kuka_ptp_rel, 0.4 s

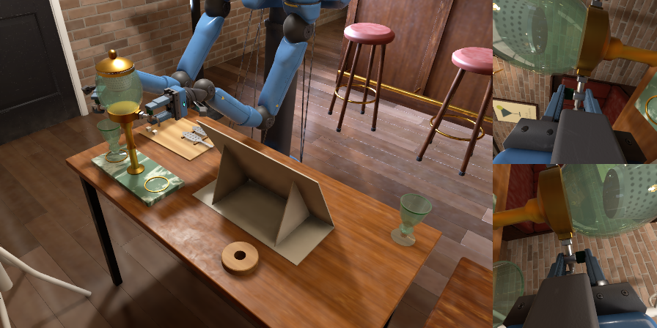R joints -3 36 84 59 -49 -138, 779 -36 995, 73 68 0, 0 0 100, 38. L joints -13 18 115 -22 -45 -74, 700 138 995, 100 5 0, 0 0 -100, 38. Torso joints 477. Base. Camera 1250 1024 1551, -60 -54 -59, -68 73 2

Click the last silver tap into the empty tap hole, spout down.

R: PTP_REL {A1 -0.69, A2 -0.38, A3 0.57, A4 -0.77, A5 0.41, A6 0.66}
R: GRIP(25.6)
L: PTP_REL {A1 -1.02, A2 0.67, A3 -1.03, A4 -1.53, A5 0.03, A6 1.17}
L: GRIP(26.0)
